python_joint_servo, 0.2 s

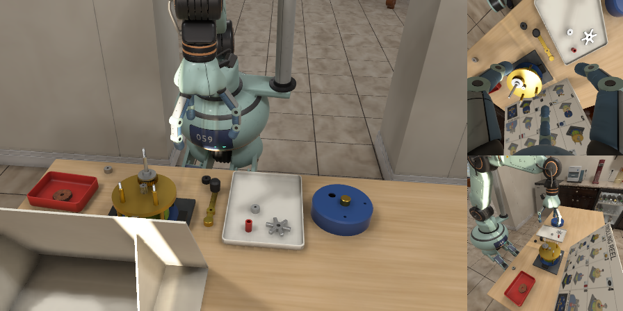R joints -14 17 74 -4 77 -20, 507 118 226, 0 -2 -100, 82 58 -1, 109, tips 0 -65 147, 53 30 147, -53 31 147. Torso joints 158. Base. Camera 1197 334 661, -80 -18 -57, -22 98 0
arm.servo_j([-0.250, 0.304, 1.296, -0.068, 1.352, -0.357])
arm.gripper.move(0.109)
arm.move_thumb(0.000, -0.065, 0.147)
arm.move_index(0.053, 0.030, 0.147)
arm.move_middle(-0.053, 0.031, 0.147)
torso.move(0.158)
base.move(0.000, 0.000, 0.000)

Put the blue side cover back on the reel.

arm.servo_j([-0.372, 0.324, 1.285, -0.081, 1.353, -0.487])
arm.gripper.move(0.092)
arm.move_thumb(0.000, -0.059, 0.147)
arm.move_index(0.043, 0.024, 0.147)
arm.move_middle(-0.043, 0.025, 0.147)
